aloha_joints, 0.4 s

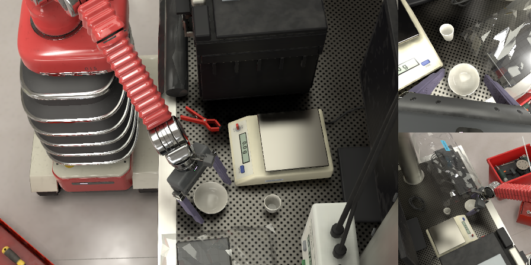R joints -33 43 83 19 30 -36, 636 460 33, 27 37 -89, 82 -58 0, 122. Camera 1271 473 1696, -45 -2 -89, 2 100 -4
[-0.584, 0.758, 1.443, 0.329, 0.519, -0.622, 0.95]

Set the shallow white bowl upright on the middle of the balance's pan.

[-0.585, 0.756, 1.444, 0.328, 0.520, -0.620, 0.57]
